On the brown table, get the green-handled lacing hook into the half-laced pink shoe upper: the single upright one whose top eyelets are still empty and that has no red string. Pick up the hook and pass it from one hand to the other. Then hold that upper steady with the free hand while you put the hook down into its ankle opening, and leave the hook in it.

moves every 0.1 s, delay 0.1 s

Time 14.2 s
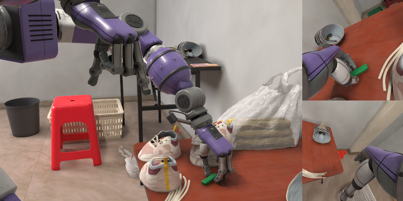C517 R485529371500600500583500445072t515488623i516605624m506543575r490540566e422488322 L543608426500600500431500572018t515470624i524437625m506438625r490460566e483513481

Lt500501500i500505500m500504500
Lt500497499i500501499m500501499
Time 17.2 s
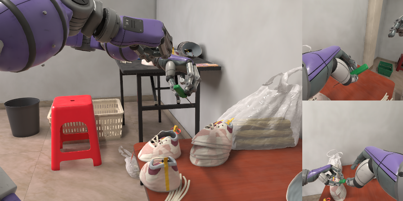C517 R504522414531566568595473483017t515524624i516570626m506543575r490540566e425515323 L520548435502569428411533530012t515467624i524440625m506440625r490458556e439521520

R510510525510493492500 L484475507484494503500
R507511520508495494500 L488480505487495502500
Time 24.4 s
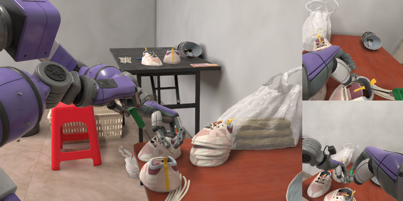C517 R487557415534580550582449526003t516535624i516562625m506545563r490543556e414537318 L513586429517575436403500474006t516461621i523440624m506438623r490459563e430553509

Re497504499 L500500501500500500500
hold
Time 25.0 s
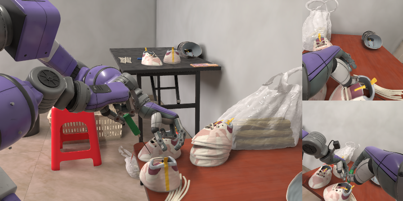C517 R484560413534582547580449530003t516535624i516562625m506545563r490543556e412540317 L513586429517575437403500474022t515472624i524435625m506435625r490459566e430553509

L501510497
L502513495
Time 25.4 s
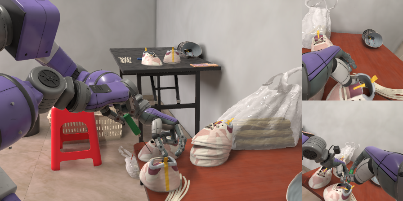C517 R484560413534582547581449530003t516535624i517562625m506545563r490543556e412540317 L514591427517575437404500473022t515472624i524435625m506435625r490459566e429556506

L502508494
L502505496
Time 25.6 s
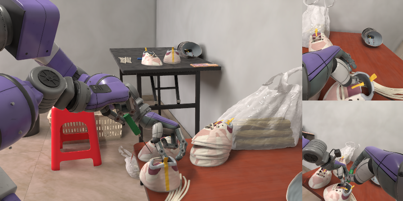C517 R484560413534582547581449530003t516535624i517562625m506545563r490543556e412540317 L514593426517575437404500473022t515472624i524435625m506435625r490459566e430558505

L500502498
L500501499
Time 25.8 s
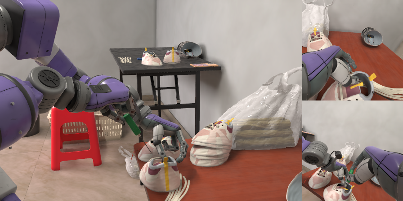C517 R484560413534582547581449530003t516535624i517562625m506545563r490543556e412540317 L515594425517575437404500473022t515472624i524435625m506435625r490459566e430559504

hold
L500500500t500497500i500502500m500502500
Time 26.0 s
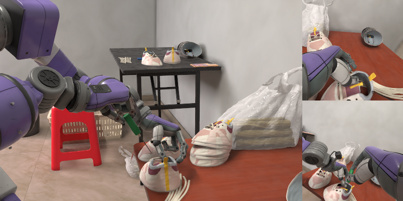C517 R484560413534582547580449530003t516535624i517562625m506545563r490543556e412540317 L515594425517575437404500473022t515472624i524435625m506435625r490459566e430559503

Lt500494500i500504500m500504500
Li500504500
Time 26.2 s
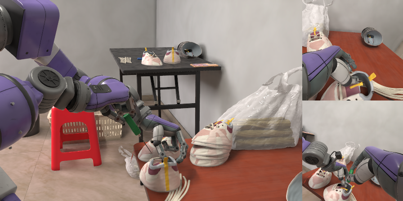C517 R484560413534582547581449530003t516535624i517562625m506545563r490543556e412540317 L515594425517575437404500473020t515471624i524435625m506435625r490459566e430559503

Lt500495500i500505500m500504500
Lt500496500i500505500m500504500
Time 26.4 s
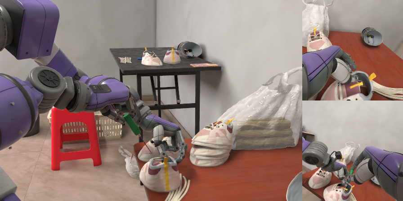C517 R484560413534582547581449530003t516535624i517562625m506545563r490543556e412540317 L515594425517575437404500473013t515467624i524438625m506438625r490459566e430559503

Lt500496500i500505500m500504500
Lt500496500i500505500m500504500
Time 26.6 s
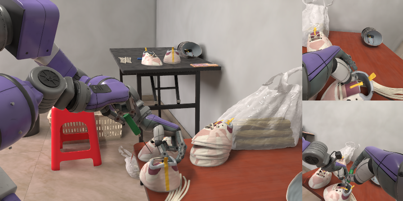C517 R484560413534582547581449530003t516535624i517562625m506545563r490543556e412540317 L515594425517575437404500473008t515464624i524441625m506441625r490459566e430559503

Lt500495500i500505500m500504500
Lt500495500i500505500m500504500
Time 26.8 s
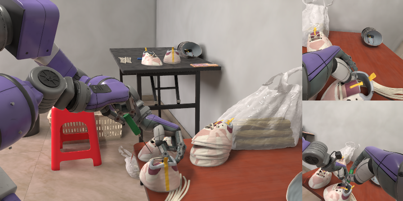C517 R484560413534582547581449530003t516535624i517562625m506545563r490543556e412540317 L515594425517575437404500473004t515462625i524444625m506442625r490459566e430559503

Lt500495500i500505500m500505500
Lt500493499i500506499m500505499
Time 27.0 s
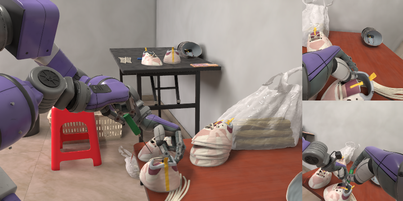C517 R484560413534582547581449530003t516535624i517562625m506545563r490543556e412540317 L515594425517575437404500473001t515461625i524446626m506444626r490459566e430559503

Lt500492499i499507498m500506499
Rt503516494 Lt500497499m500507499
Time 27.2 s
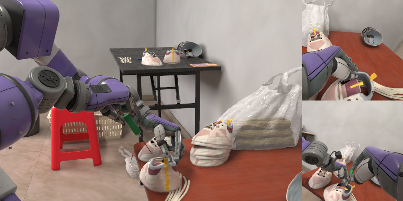C517 R484560413534582547581449530003t516535624i517562625m506545563r490543556e412540317 L515594425517575437404500473000t515461626i525448626m506445626r490459566e430559503

Li499502499
Lt500496498
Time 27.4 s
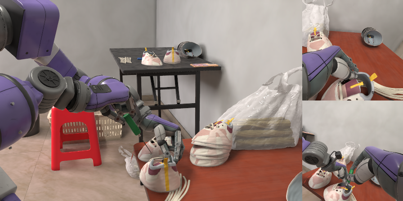C517 R484560413534582547581449530003t516536624i517562625m506545563r490543556e412540317 L515594425517575437404500473000t515462626i525449626m506447627r490459566e430559503

Lt501489497i498503499m500503498
Lt501484495i498505498m500505496r500500497
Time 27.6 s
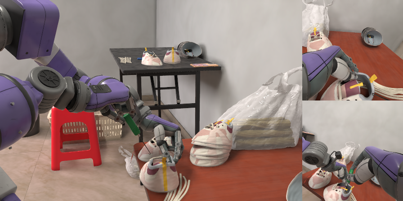C517 R484560413534582547581449530003t517536624i517562625m506545563r490543556e412540317 L515594425517575437404500473000t515463626i524449625m506448626r490459566e430559503

Lt501482494i498507498m499506496
Lr500500497
Lr500500497
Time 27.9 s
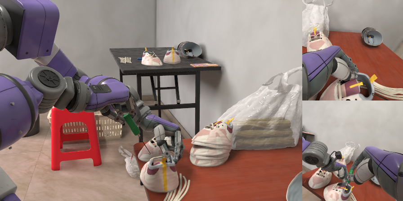C517 R484560413534582547581449530003t517536624i517562625m506545563r490543556e412540317 L515594425517575437404500473000t515461626i524450626m507447626r490459563e430559503

hold
Lr500500497
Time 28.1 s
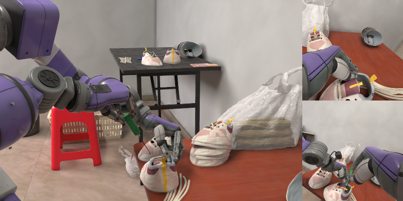C517 R484560413534582547581449530003t517536624i517562625m506545563r490543556e412540317 L515594425517575437404500473000t514461625i525450626m506447626r490459561e430559503

Lr500499497
hold
Lr500499497
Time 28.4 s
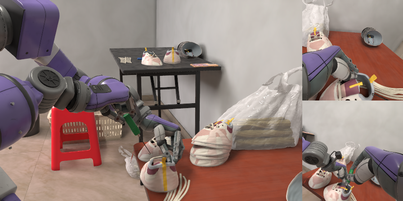C517 R484560413534582547581449530003t517536624i517562625m506545563r490543556e412540317 L515594425517575437404500473000t514461625i525450626m506447626r490459559e430559503

hold
Lr500499498
R500501500499500500500
R501504503498501499500
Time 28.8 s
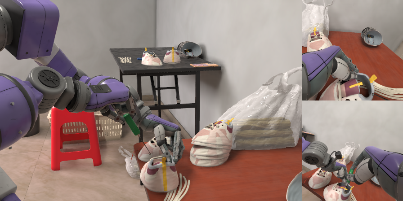C517 R484560413534582547581449530003t517536624i517562625m506545563r490543556e412540317 L515594425517575437404500473000t514461625i525450626m506447626r490458556e430559503

R504508505497502498500
R508514504
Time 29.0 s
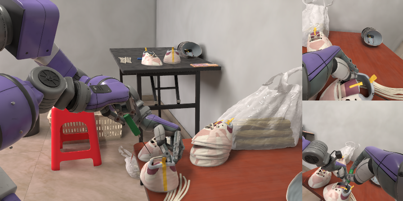C517 R485560414535582545580449530003t517536624i517562625m506545563r490543556e413540318 L515594425517575437404500473000t514461625i525450626m506447626r490457556e430559503

R511519503e499515511
R512521503499500500500e496522514
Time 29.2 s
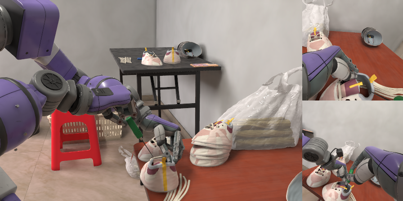C517 R486563415537582543580449530003t517536624i517562625m506545563r490543556e413542320 L515594425517575437404500473000t514461625i525450626m506447626r490457556e430559503

R513522503498501499500e494526517
R513521503498502499500e493527520
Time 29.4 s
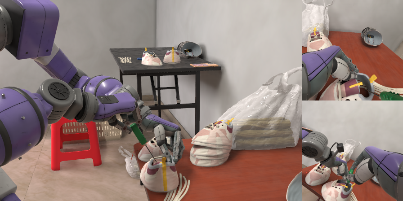C517 R489568415536583543580449531003t517536624i517562625m506545563r490543556e413547323 L515594425517575437404500473000t514461625i525450626m506447626r490457556e430559503

R514521503498502499500e492527522
R513521504498501499500e492526523
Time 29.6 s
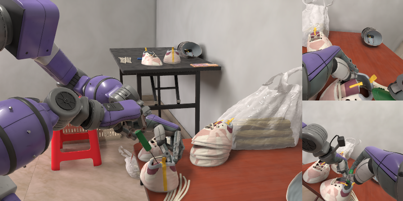C517 R492573416537583541580449530003t517536624i517562625m506545563r490543556e411553327 L515594425517575437404500473000t514461625i525450626m506447626r490457556e430559503

R512521504498501498500e489528526
R508518503499501495500e477538533
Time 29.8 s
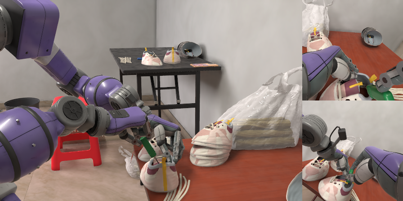C517 R495577417538584539580449531003t517536624i517562625m506545563r490543556e410558332 L515594425517575437404500473000t514461625i525450626m506447626r490457556e430559503

R503516501500501492500e468540536
R500514499500500491500e470532529
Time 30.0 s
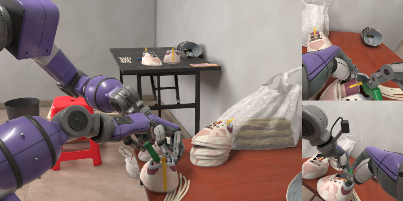C517 R497581417541583539579447531002t517536624i517562625m506545563r490543556e406565339 L515594425517575437404500473000t514461625i525450626m506447626r490457556e430559503

R499509499500500491500e478519519
Re487510510
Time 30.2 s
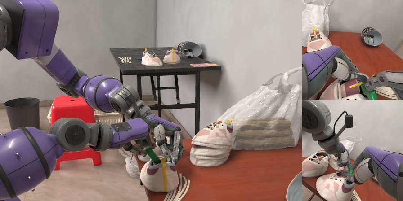C517 R497584417546580539575442531002t517536624i517562625m506545563r490543556e399572345 L515594425517575437404500473000t514461625i525450626m506447626r490457556e430559503

R500501500
R500500500
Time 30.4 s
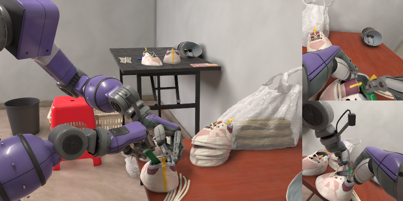C517 R497585417550578539573438531002t517536624i517562625m506545563r490543556e396575348 L515594425517575437404500473000t514461625i525450626m506447626r490457556e430559503

hold
hold
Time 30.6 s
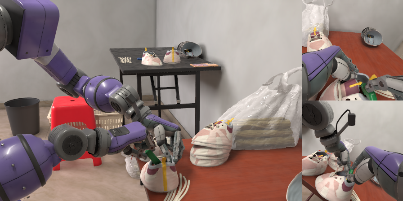C517 R497585417550578539573438531002t517536624i517562625m506545563r490543556e396575348 L515594425517575437404500473000t514461625i525450626m506447626r490457556e430559503

hold
Rt501508498i501491498
Rt501500500i500499500
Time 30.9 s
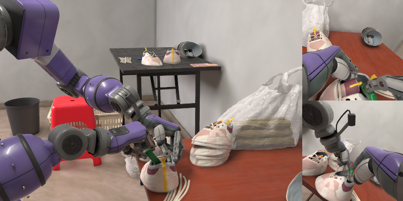C517 R497585417550578539573438531002t517536624i517562625m506545563r490543556e396575348 L515594425517575437404500473000t514461625i525450626m506447626r490457556e430559503

Rt500499500i500501500
Rt500499500i500502500
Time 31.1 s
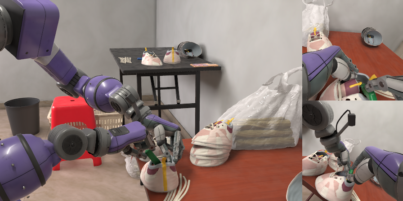C517 R497585417550578539573438531004t517535625i517563626m506545563r490543556e396575348 L515594425517575437404500473000t514461625i525450626m506447626r490457556e430559503

Rt500498500i500502500
Rt500498500i500502500
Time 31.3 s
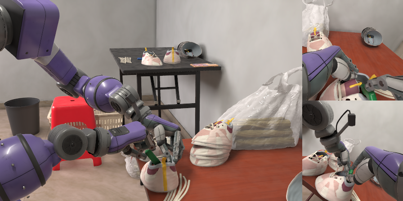C517 R497585417550578539573438531006t517534625i517564626m506545563r490543556e396575348 L515594425517575437404500473000t514461625i525450626m506447626r490457556e430559503

Rt499491500i500507500m500499504r500498504
Ri499505500m500500506r500499505
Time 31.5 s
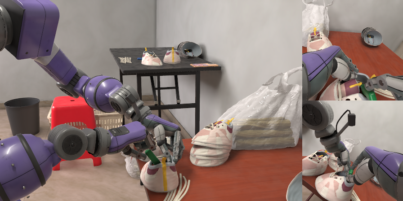C517 R497585417550578539573438531007t517532625i517565626m506545563r490543556e396575348 L515594425517575437404500473000t514461625i525450626m506447626r490457556e430559503

Rt499493500i499503500m500500507r500499505
Rt499497500m500500506r500499505
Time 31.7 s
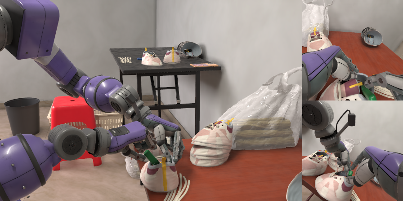C517 R497585417550578539573438531015t516527625i516570626m506544566r490542559e396575348 L515594425517575437404500473000t514461625i525450626m506447626r490457556e430559503

Rm500499505r500499505
Rr500499504
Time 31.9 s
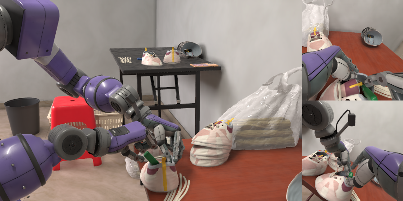C517 R497585417550578539573438531018t516524625i516570626m506544570r490541562e396575348 L515594425517575437404500473000t514461625i525450626m506447626r490457556e430559503

Rm500500502
hold
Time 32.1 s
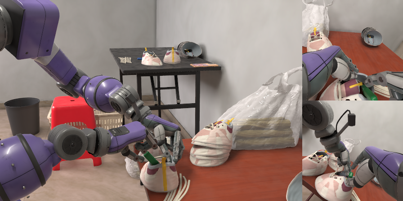C517 R497585417550578539573438531018t515524625i516570626m507543573r490541565e396575348 L515594425517575437404500473000t514461625i525450626m506447626r490457556e430559503

R499498499t500499500
R498495498
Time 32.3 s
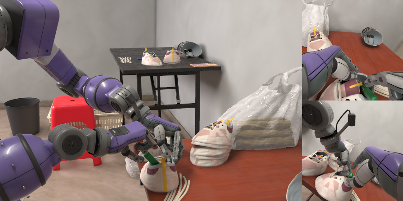C517 R497585417550578539573438531018t515524625i516570626m507543574r490540566e396575348 L515594425517575437404500473000t514461625i525450626m506447626r490457556e430559503

R495490496t500498500i500501500 Lt502486495i498504498m500505497r500500501
R492484494e499497487 Lt501496498i500494501m500498499r500501504
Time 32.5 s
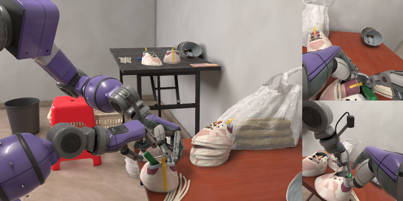C517 R497584417550578539573438531019t515523625i516570626m507543574r490540566e396575347 L515594425517575437404500473000t514461625i525450626m506447626r490457556e430559503

R490480492t500498500i500503500e499495484 Lt501507499i500488500m501490499r500501505
R488479492t500498500e497496485 Lt501511499i500485501m500488500r500503507
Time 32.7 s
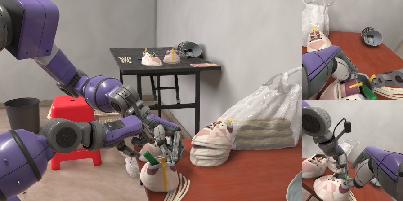C517 R494580415550578539572438531020t515522625i516571626m507543574r490540566e396574345 L515594425517575437404500473000t514461625i524449626m506446625r490458558e430559503

R482479491t500496500i500504500e492499487 Lt501512500i500486500m500489500r500502507
R473479490i499503500 Lt500507500i500493499m500495500r500501505
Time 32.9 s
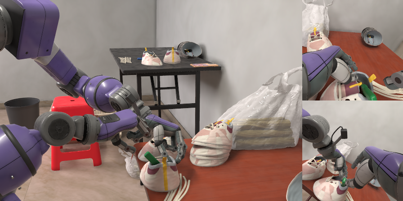C517 R491575413550578539572438531022t515521625i516573626m507543574r490540566e395573342 L515594425517575437404500473015t515468624i524439626m506437625r490460562e430559503

R467480490t500496500i499503500 L500498501t500502500m500499500
R463480489t500496500i500504500e477505488 L499495502
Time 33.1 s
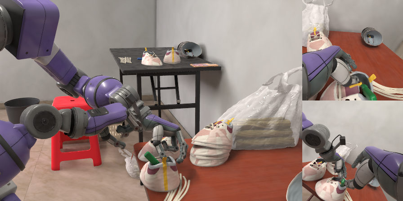C517 R485571411550578539573438531026t515519625i515575626m507543574r490540566e392574339 L515594425517575437404500473023t515472624i524435626m506434625r490460566e430559503

R467483491e478506492 L499490504
R476488494t500496500i500504500e485504495 L498484506
